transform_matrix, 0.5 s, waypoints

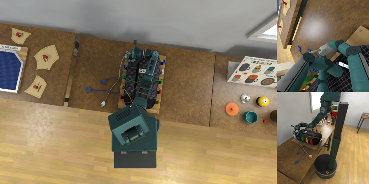R 569 83 162, 10 77 -63, -9 -62 -78, 36, tips 0 29 106, 21 12 156, -21 12 156. Base. Camera 104 -27 1524, 12 1 -99, 0 -100 -1
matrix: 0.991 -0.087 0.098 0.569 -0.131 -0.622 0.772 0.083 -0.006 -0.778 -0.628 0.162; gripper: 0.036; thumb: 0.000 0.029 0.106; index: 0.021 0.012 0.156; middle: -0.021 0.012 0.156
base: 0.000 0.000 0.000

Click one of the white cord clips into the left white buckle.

matrix: 0.991 -0.086 0.099 0.569 -0.131 -0.621 0.773 0.083 -0.005 -0.779 -0.627 0.163; gripper: 0.061; index: 0.039 0.023 0.156; middle: -0.039 0.023 0.156
